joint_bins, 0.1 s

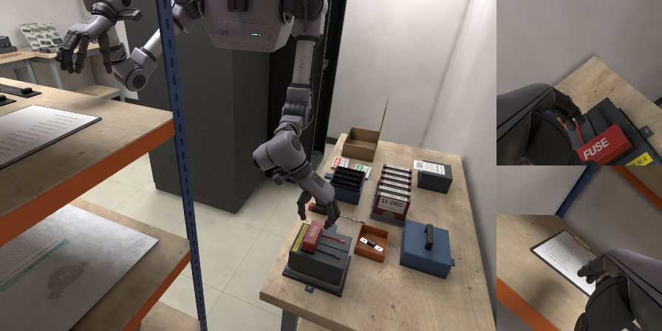R joints 38 23 123 -155 106 -170, 536 -224 543, 26 -1 -97, 97 5 26, 96, tips 15 -12 123, 26 105 124, 5 106 125, -16 106 122, -40 102 103. L joints 11 2 83 -35 -92 85, 461 391 176, 0 0 -100, -4 -100 0, 50, tips 15 -15 124, 23 -79 125, 5 -79 125, -11 -40 66, -27 -38 60. Torso joints 749. Base. Camera 1144 476 755, -79 -33 -52, -39 92 0

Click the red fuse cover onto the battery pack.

128 128 128 128 128 128 255 128 128 128 128 128 128 128 128 128 128 128 128 128 128 128 129 128 135 128 121 123 133 128 128 128 128 128 128 128 128 128 128 128 128 128 128 128 128 128 128 128
